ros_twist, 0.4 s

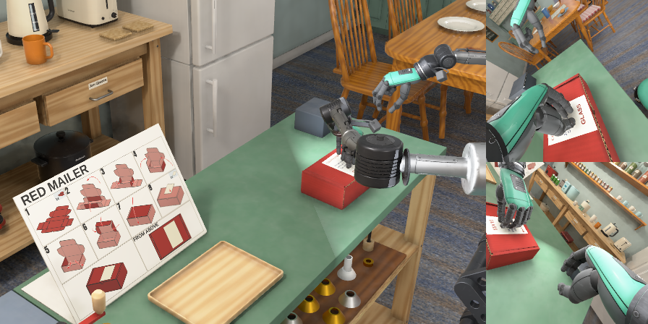R 526 -255 975, 22 13 -97, 85 47 26, 21, tips 15 28 124, 24 65 125, 6 65 125, -10 40 66, -21 39 59. L 520 -11 905, -2 0 -100, -6 100 0, 7, tips 15 -35 125, 21 -59 126, 4 -57 126, -12 -59 122, -27 -61 109. Base. Camera -76 1454 1805, 47 -72 -50, -83 -55 1

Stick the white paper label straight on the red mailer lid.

right_twist: {linear: {x: 0.000, y: 0.000, z: 0.000}, angular: {x: 0.00, y: 0.00, z: 0.00}}
right_gripper: {position: 0.022}
right_thumb: {thumb_x: 0.000, thumb_y: 0.000, thumb_z: 0.000}
right_index: {index_x: 0.000, index_y: 0.000, index_z: 0.000}
right_middle: {middle_x: 0.000, middle_y: 0.000, middle_z: 0.000}
right_ring: {ring_x: 0.000, ring_y: 0.000, ring_z: 0.000}
right_little: {little_x: 0.000, little_y: 0.000, little_z: 0.000}
left_twist: {linear: {x: -0.065, y: 0.007, z: -0.005}, angular: {x: 0.00, y: 0.00, z: 0.00}}
left_gripper: {position: 0.009}
left_thumb: {thumb_x: -0.003, thumb_y: 0.001, thumb_z: -0.002}
left_index: {index_x: 0.000, index_y: 0.000, index_z: 0.000}
left_middle: {middle_x: 0.000, middle_y: -0.003, middle_z: -0.001}
left_ring: {ring_x: 0.000, ring_y: 0.000, ring_z: 0.000}
left_little: {little_x: 0.000, little_y: 0.000, little_z: 0.000}
cmd_vel: {linear: {x: 0.000, y: 0.000}, angular: {z: 0.000}}
